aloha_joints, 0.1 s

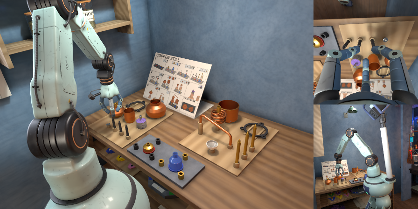R joints 51 24 114 10 37 -27, 265 -343 920, -1 1 -100, 85 -52 -1, 33, tips 0 -25 146, 21 13 146, -21 13 146. Torso joints 274. Base. Camera -579 149 1472, 64 -59 -49, -71 -70 -8
[0.883, 0.423, 1.995, 0.172, 0.653, -0.469, 0.23, 0.000, -0.025, 0.146, 0.021, 0.013, 0.146, -0.021, 0.013, 0.146, 0.274, 0.000, 0.000, 0.000]

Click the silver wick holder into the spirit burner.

[0.805, 0.501, 1.883, 0.162, 0.670, -0.411, 0.23, 0.000, -0.025, 0.146, 0.021, 0.012, 0.146, -0.021, 0.013, 0.146, 0.274, 0.000, 0.000, 0.000]
